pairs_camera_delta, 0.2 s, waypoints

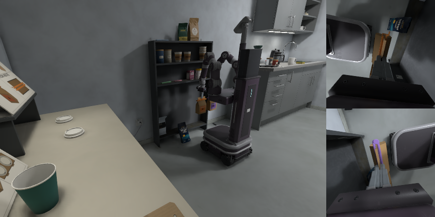R 620 -172 1955, 3 94 33, 52 27 -81, 3. L 461 -134 1865, 3 94 33, -51 -27 82, 3. Base. Camera 1127, -3 -94 -33

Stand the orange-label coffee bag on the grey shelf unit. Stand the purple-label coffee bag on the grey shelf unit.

R: position x=-6 y=+21 z=+16 grip=-2 | L: position x=-5 y=+19 z=+18 grip=-3 | base forward=+0 left=+0 turn_left=+0.0
